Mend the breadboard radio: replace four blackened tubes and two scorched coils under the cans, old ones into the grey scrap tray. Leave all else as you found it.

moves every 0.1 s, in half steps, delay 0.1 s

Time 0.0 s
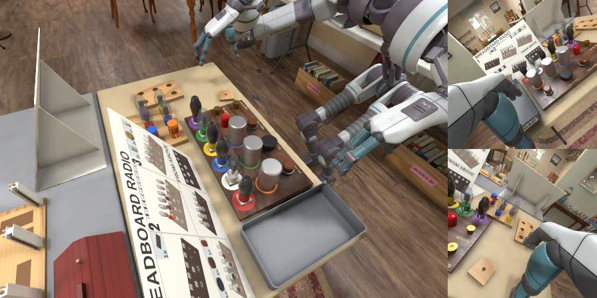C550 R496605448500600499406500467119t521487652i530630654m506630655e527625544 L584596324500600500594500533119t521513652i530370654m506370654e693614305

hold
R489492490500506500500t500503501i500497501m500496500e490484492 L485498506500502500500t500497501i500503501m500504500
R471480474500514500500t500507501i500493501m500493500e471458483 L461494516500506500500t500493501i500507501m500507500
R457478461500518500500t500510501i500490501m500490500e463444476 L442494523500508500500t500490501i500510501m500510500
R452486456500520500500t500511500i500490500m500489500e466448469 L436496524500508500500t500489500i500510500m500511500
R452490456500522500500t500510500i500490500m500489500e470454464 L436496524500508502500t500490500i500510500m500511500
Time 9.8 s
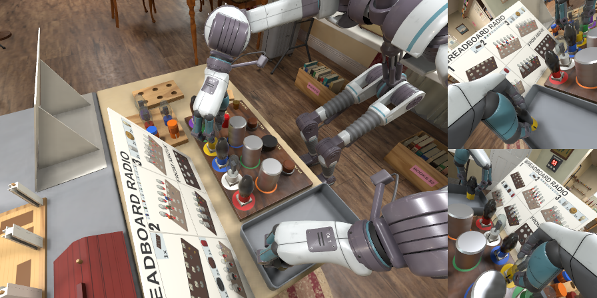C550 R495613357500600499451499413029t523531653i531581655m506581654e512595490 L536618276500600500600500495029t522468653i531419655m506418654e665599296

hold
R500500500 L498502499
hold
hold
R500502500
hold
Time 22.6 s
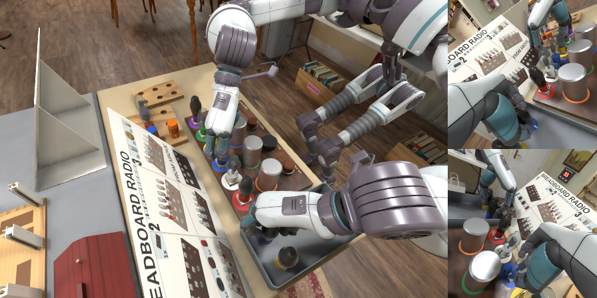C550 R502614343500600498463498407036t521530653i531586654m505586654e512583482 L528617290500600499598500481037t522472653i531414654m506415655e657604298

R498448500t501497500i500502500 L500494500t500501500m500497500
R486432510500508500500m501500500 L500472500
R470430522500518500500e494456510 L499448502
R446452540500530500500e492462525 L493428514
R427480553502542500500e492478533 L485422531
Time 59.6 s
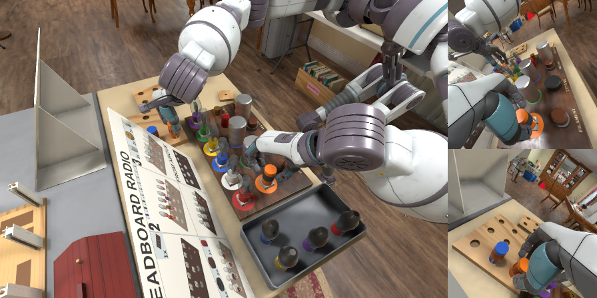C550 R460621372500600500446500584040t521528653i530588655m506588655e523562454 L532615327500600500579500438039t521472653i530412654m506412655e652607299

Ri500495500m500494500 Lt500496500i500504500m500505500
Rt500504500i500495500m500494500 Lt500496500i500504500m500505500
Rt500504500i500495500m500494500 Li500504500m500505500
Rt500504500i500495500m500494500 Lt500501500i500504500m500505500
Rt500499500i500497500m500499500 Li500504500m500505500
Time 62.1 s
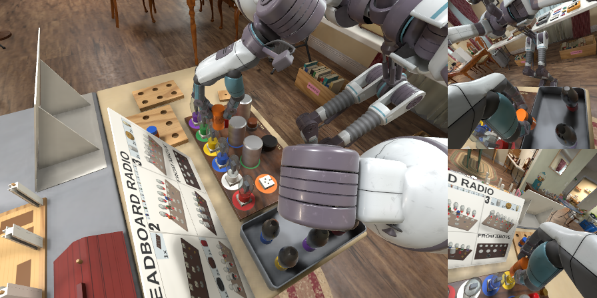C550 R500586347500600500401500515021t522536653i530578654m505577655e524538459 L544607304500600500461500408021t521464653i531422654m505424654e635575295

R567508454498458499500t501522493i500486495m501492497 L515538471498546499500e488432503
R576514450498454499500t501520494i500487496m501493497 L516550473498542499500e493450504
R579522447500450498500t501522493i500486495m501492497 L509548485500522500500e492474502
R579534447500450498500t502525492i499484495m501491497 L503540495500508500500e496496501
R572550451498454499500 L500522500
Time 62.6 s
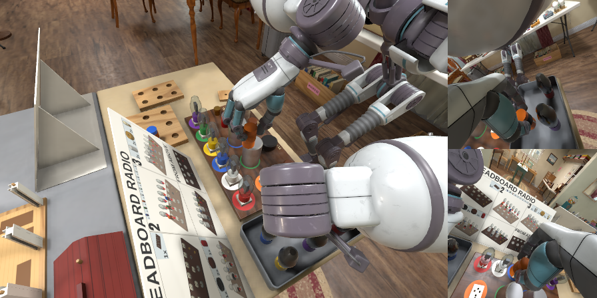C550 R520590334500600501404500472021t521536653i530578654m505577654e525539456 L547617299500600501434501425021t521464653i531422654m505424654e634560296

R562564460498462499500 Lt502478493i498514495m501508497
R544580470498472499500e497548486 Lt502480495i498512496m501507498
R526582481498482499500e496540493 L500498500t501484496i499510497m501506498
R511568493e495534497
R502544500
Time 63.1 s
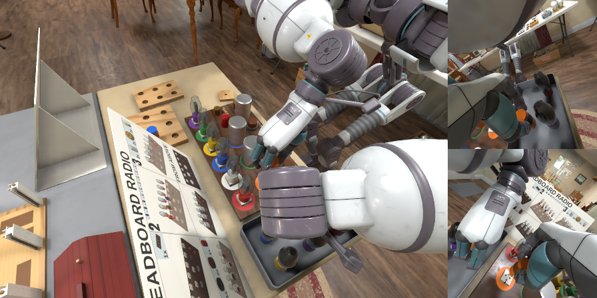C550 R533608325500600500415500447021t521536653i530578654m506577655e525549452 L547619299500600500434500425021t521465653i530422654m506424654e633560296

R499520502t502523493i499485495
R500504500500500500500t501517495i500489496m500493497
R500500500
R500500500
R500502502i499489497 L500502500
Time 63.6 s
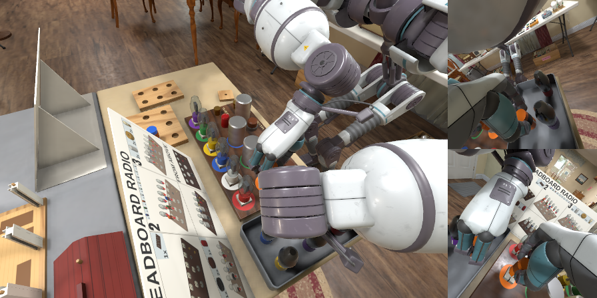C550 R533612326500600500415500447021t521536653i531578654m505577655e524553452 L547619299500600500434500425021t521465653i530422654m506424654e633561296

R502506501499498502500 L500504500
R502508501 L500506500
R500508502499498502500 L500506500
R500506502 L500506500
R500508500 L500506500
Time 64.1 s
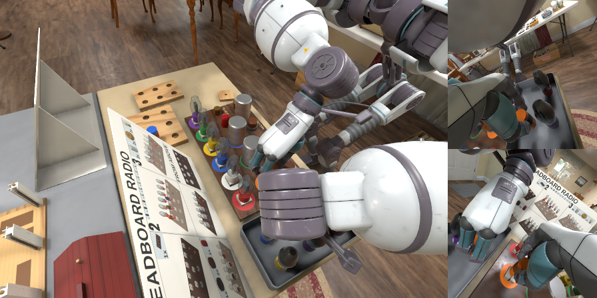C550 R533614326498600499416498446022t521536653i530578654m505577655e524553453 L547620299500600500434500425021t521465653i530422654m506424654e633561296

R500510500 Lt501481495i499512496
R500512500e500512498 Lt502479493i499514495m501507497
R500512500e498526499 Lt502476493i499515495m501508497
R500510498e498530499 L500506500
R500510500e499528496
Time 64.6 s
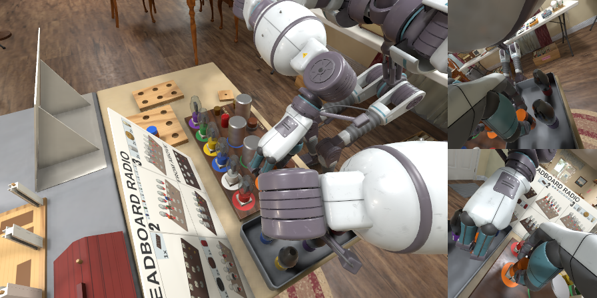C550 R534617326498600499416498446022t521536653i530578654m505577655e523557453 L547620299500600500434500425021t521464653i530422654m506424654e633561296

R500508500
R500510500t501518494i499488496
R500512500t501521494i499486496m501492497
R500514500t501523493i499485495m501491497
R498502499t502524493i499484495 L500502498
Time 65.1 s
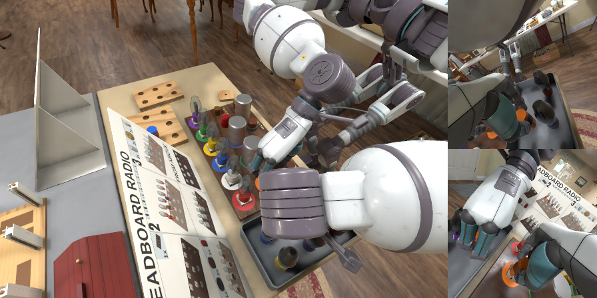C550 R534617326498600499416498446021t521536653i530578654m505577654e523561453 L547620299500600500434500425021t521464653i530422654m506424654e634561296

hold
R500502500m501491496
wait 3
R500504500t501517495i500489496m501494497 Lt501483496i499511497m500506498
Rt500505499i500497499m500498499 L498504500t500495499i500503499m500502499
Rt500499500i500501500m500501500 Lt500501500i500499500m500499500
hold
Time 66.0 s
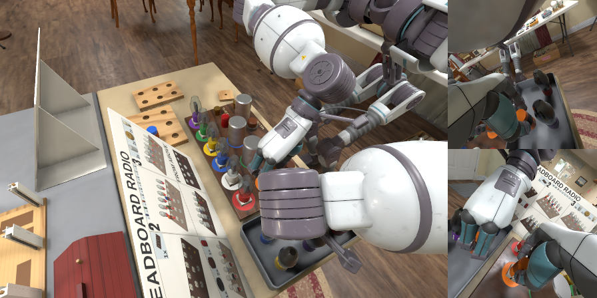C550 R534617326498600499416498446022t521535653i531579654m505578654e523561453 L547620299500600500434500425022t521465653i530421654m506423654e633561296

Rt500499500i499500500 Lt500501500i500499500m500499500
R500504500t500499500i500501500m500501500 Li500499500m500499500
Rt500497500i500503500m500503500 Lt500503500i500497500m500496500
R500498500t500493500i500508500m500510500 Lt500507500i500492500m501490500
R500474500t500492500i500510500m501511500 Lt500510500i500488500m500486500
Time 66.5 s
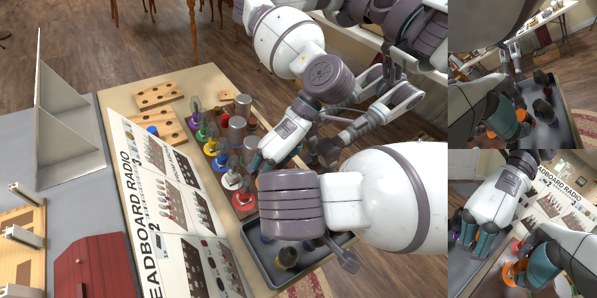C550 R534618326498600499416498446028t521532653i530581655m505581655e523561453 L547621299500600500434500425028t521468653i530418654m506420654e633561296

R496446501500502500500t500495500i500507500m501507500 L502496500t500511500i500488500m500487500
R480426511500506500500t500499500i500502500e500460506 L502480500t500511500i500489500m500489500
R461422524500512500500e496456516 L499462502500498500500t500509500i500492500m500492500
R439436536500520500500e492462525 L494448518500490500500t500505500
R423458546502526500500e488472534 L488444536500478500500
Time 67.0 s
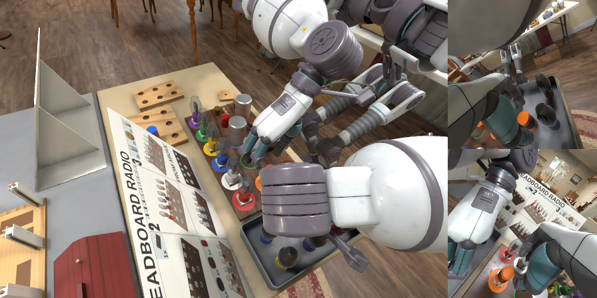C550 R528601329498600499412498452042t521527653i530589655m506589655e523553455 L547615299500600500435500424061t521483653i530402654m506402655e634560296

R414474551501528498500 L485456553500466500500
R412486551500528500500 L482468566500458500500
R410492552500530500500 L479480573502452500500e519494495
R412496551500530500500e489494530 L478486576502452501500e521494495
R412498551502528501500e490492527 L479488573502452501500e526498498
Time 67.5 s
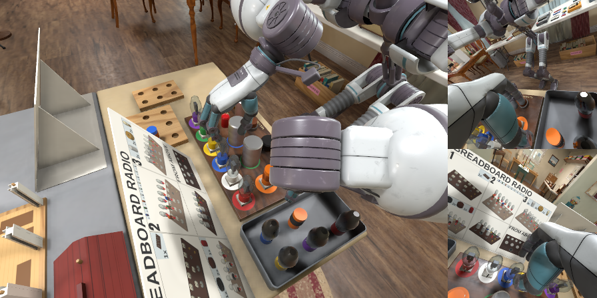C550 R504596343499600499403499477042t521527653i530589655m506589655e518550464 L542606316500600499466499406063t521484653i530401654m506401655e637557295

R410498553502528501500e492494525 L479490573502452501500e523498494
R412506553500530500500e491506521 L480496575502452501500e527500493
R410504552500530500500e493502520 L480496575502452501500e528498495
R410506553500530500500e494502516 L480498575503452503500e525500494
R412508553500530502500e495504512 L480498575503452503500e521496495
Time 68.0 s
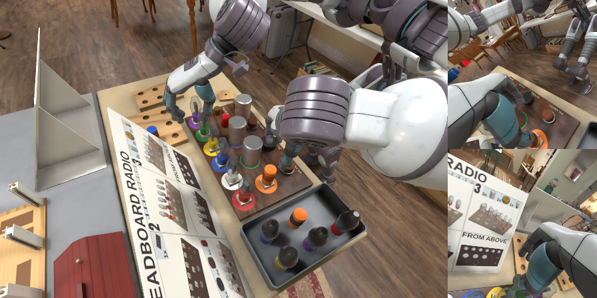C550 R479597357500600500400500505042t521527653i530589655m506589655e516550471 L536603336501600499511499401063t521484653i530401654m506401655e642556294

R412510551500528502500e496508507 L480496575503450503500
R412514551500528500500e497510503 L479498573502452501500
R414518552500528500500e496514501 L479498573502452501500
R416526550500528502500e499514496 L480500575501452504500
R419538547500526502500 L480500575501452504500
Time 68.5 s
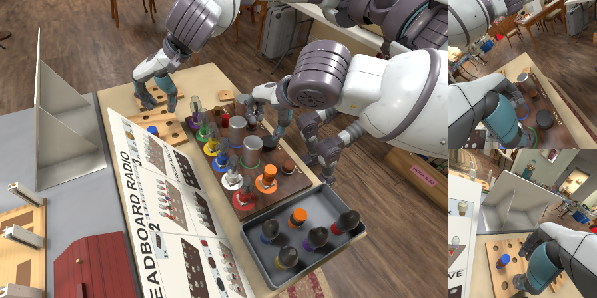C550 R454600371501600500405501532042t521527653i530589655m506589655e515552473 L530603357501600500554499416063t521484653i530401654m506401655e645553294

R430544540500522502500 L480498575501452504500
R453550528500516502500 L480502575500452502500
R478542512500508502500 L478500576500452502500
R494524501 L478500576501452504500e455464518
L480500575501454504500e450456521
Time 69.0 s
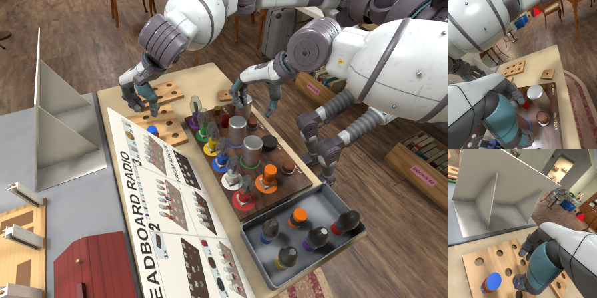C550 R441611379501600500411501546042t521527653i530589655m506589655e515559471 L524603377501600500586499449063t521484653i530401654m506401655e639547296

L483498572500456502500
R500498500 L484498566499458502500
L486502549499468502500
L490502533500480500500
L496500516500490500500
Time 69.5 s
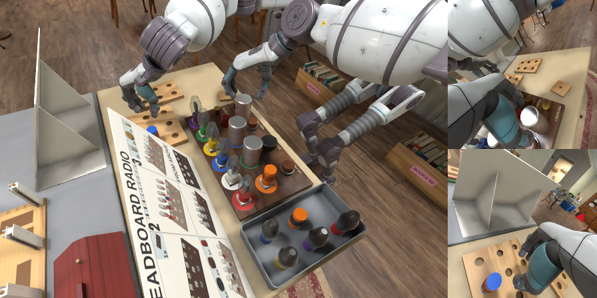C550 R441611379500600500411500546042t521527653i530589655m506589655e515560471 L519603393500600500598500482063t521484653i530401654m506401655e624538302

L499500504
hold
hold
L497520503
L495538505e486510503
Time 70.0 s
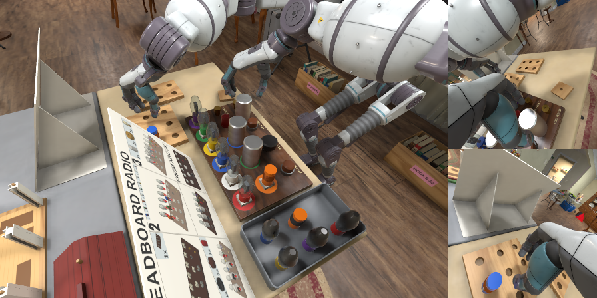C550 R441611378500600500411500546042t521527653i530589655m506589655e515560471 L519603395500600500599500485063t521484653i530401654m506401655e621537303

L495542505e488512501
L499534502e495512497
L502520500
L502506500
hold
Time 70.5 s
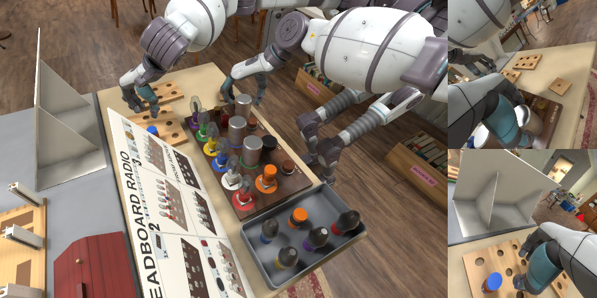C550 R441611378500600500411500546042t521527653i530589655m506589655e515560471 L518611395500600500599500485063t521484653i530401654m506401655e618540304

hold
L500502500t500496500i500502500m500502500
Lt500493500i500505500m500505500
Lm500505500
Lt500495500i500505500m500505500
Lt500496500i500505500m500505500
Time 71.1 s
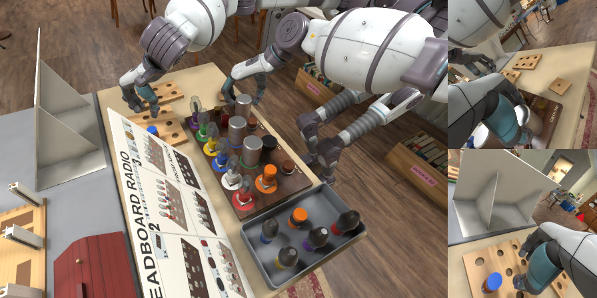C550 R441611378500600500411500546042t521527653i530589655m506589655e515560471 L518612395500600500599500485053t521478653i530405654m506405655e618540304

Li500505500m500505500
Lt500501500i500505500m500501500
Lt500496499i500502499m500501499
Lt501485498i499507499m500504499
L500496500t502475495i499512497m500508498
L498472500t502474494i499515497
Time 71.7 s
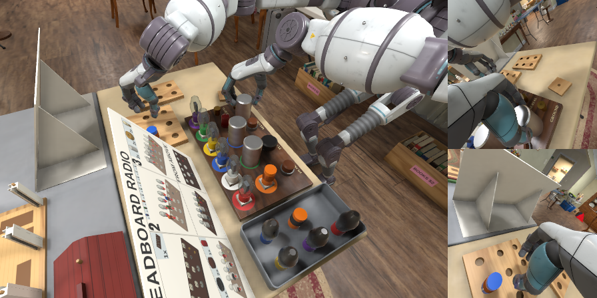C550 R441611378500600500411500546042t521527653i530589655m506589655e515560471 L518612395500600500599500485047t521476653i530409654m506408654e618540304

L500444498t502475494i500517496m500511497
L501418489e523464500
L504406476e530480495
L509414452e545510481
L514436426e562516474
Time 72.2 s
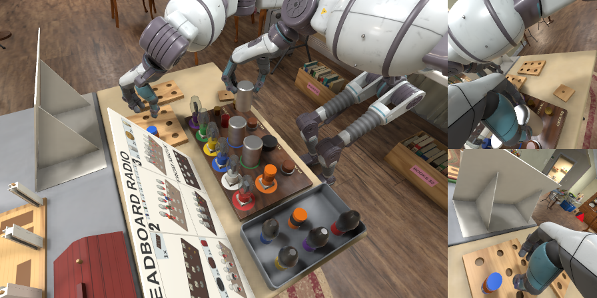C550 R441611379500600500411500546042t521527653i530589655m506589655e515560471 L518595393500600500599500485044t522474653i530410654m505409654e623535303

L518458407
L518474401e569540472
L520490398
L519498396
L519502394
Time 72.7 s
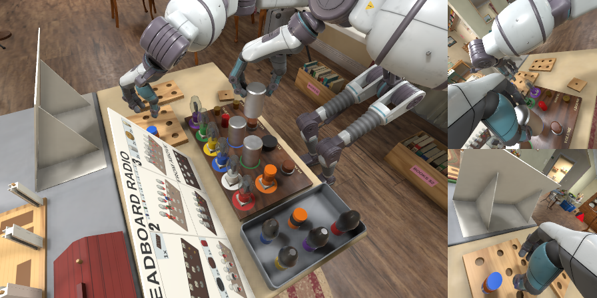C550 R441611378500600500411500546042t521527653i530589655m506589655e515560471 L524584369500600500599500485044t522474653i530410654m505409654e642544296

L521504396
L521506396e565524490
L520510398e560520493
L520520400e557520496
Re500496500 L518534407
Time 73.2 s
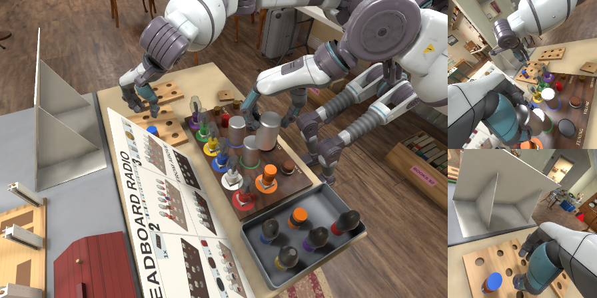C550 R441611378500600500411500546042t521527653i530589655m506589655e515559471 L530586340500600501599500485044t522474653i530410654m505409654e660552293

L510560442
R500496500 L503582481
L502580500
L499554502
L500528502t501475494m501510497
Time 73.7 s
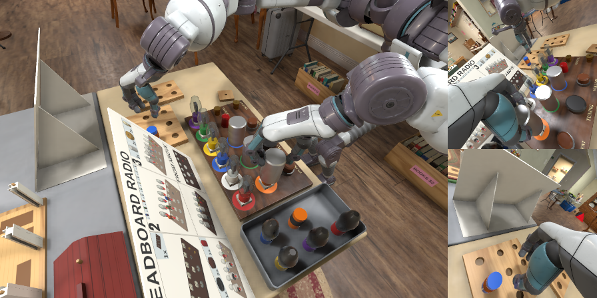C550 R441611378500600500411500546042t521527653i530589655m506589655e515559471 L532602327500600500599500485044t522474653i530410654m505409654e668557292

hold
hold
hold
hold
L498506500
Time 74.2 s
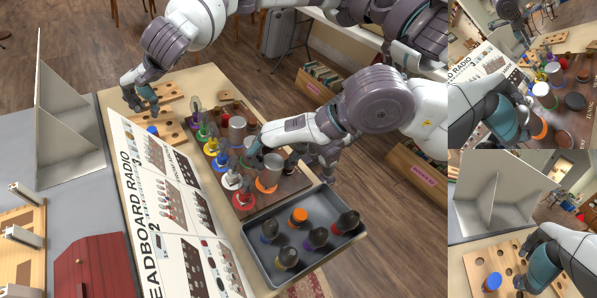C550 R441611379500600500411500546042t521527653i530589655m506589655e515559471 L533606327500600500599500485044t521474653i530410654m505409654e668558292

L497510503498500499500
L499510502
L499510502
L500510500
L500510500
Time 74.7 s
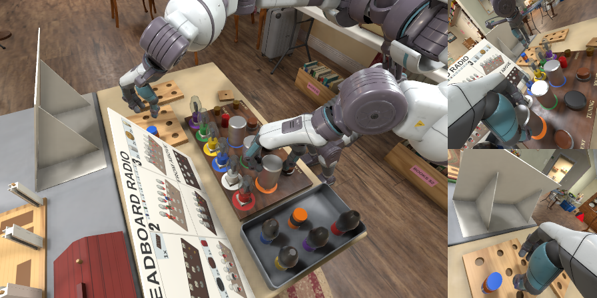C550 R441611379500600500411500546042t521527653i530589655m506589655e515559471 L532608327501600499599499485044t521474653i530410654m505409654e667559292

L500510500
L500512500
L500512498
L500510500
L500510500
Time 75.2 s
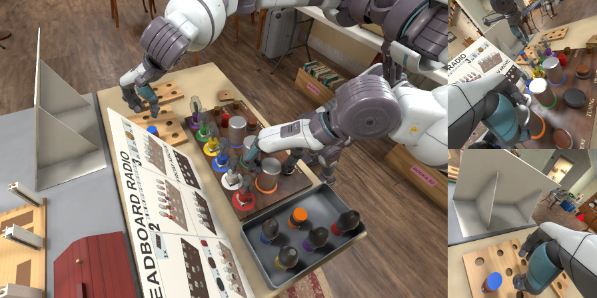C550 R441611379500600500411500546042t521527653i530589655m506589655e515559471 L532611327501600499599499485044t521474653i530410654m505409654e667559292

L500510500
L500512500
L500514498
L498502499
hold
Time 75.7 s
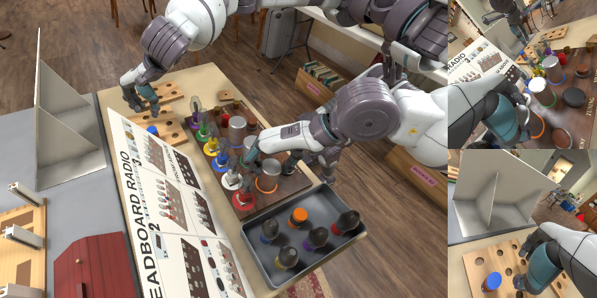C550 R441611379500600500411500546042t521527653i530589655m506589655e515559471 L532612327500600499599500485044t521474653i530410654m505410654e667560292

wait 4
Lt501482496i499511498m501506498
L500504498t500495500i500503500m500502500
Lt500501500i500499500m500499500
hold
Li500499500m500499500
L500504500t500500499i500499500m500499500
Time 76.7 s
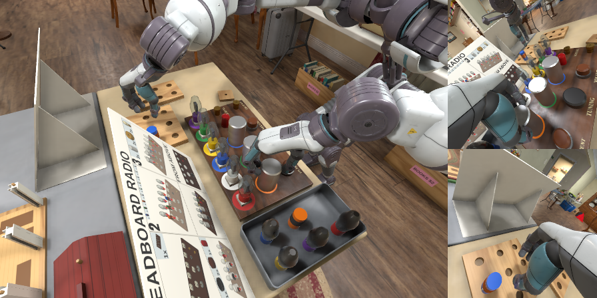C550 R441611379500600500411500546042t521527653i530589655m506589655e515559471 L532612327501600499599499485048t521477653i531409654m505409654e667560292

Lt500503500i500497500m500496500
L500496500t500507500i500492500m500493500
L500476500t500508500i499491500m500493500
L497456505t500504500i499495500
L484454533500502500500m501498500
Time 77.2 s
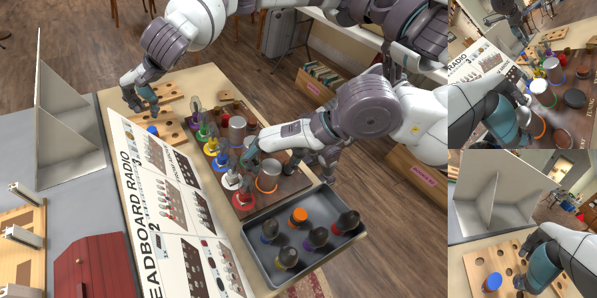C550 R441611378500600500411500546042t521527653i530589655m506589655e515559471 L532609327501600499599499485062t521484653i530400654m505401654e667560292

L469466564500504500500
L459484583500506500500e439478503
L457494585500506500500e430474507
L458498587500506500500
L460498586502504501500
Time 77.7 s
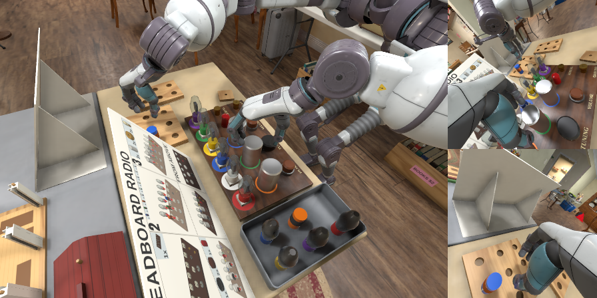C550 R441612379500600500411500546042t521527653i530589655m506589655e515559471 L522603346501600499598499481063t521484653i530400654m506400654e654554293

L459498584502504501500
L462500580500506502500e432484515
L470502561e450482513
L481500540500502502500
L493500520
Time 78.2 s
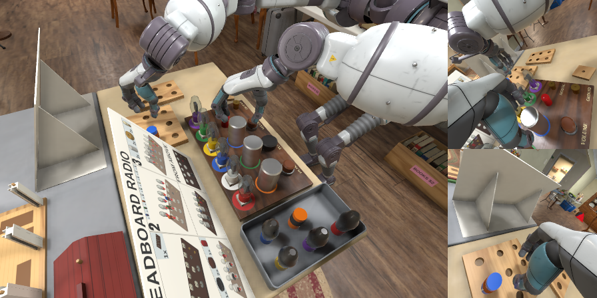C550 R441611379500600500411500546042t521527653i530589655m506589655e515559471 L512603366500600500597500477063t521484653i530400654m506400654e635550296

hold
hold
L500500498
L498504500
L498520500
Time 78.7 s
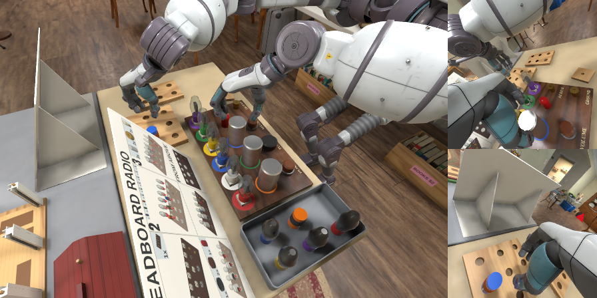C550 R441611378500600500411500546042t521527653i530589655m506589655e515559471 L512603367499600500597501477063t521484653i530400654m506400654e633550297

L498538500
L498542500
L500534500
L500520500
hold
